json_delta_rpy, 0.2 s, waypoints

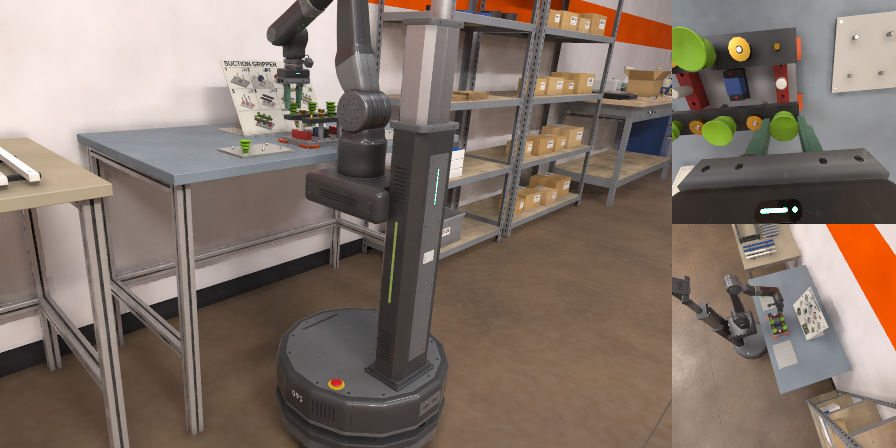R 449 -53 979, 0 0 -100, -1 100 0, 37. Base. Camera -908 1044 1153, 67 -66 -33, -69 -72 5

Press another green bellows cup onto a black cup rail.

{"arm": {"position": {"x": -0.1, "y": 0.1, "z": 1.4}, "rotation": {"roll": 0.1, "pitch": 0.0, "yaw": 0.0}, "grip": 0.45}, "base": {"forward": 0.0, "left": -0.1, "turn_left": 0.0}}
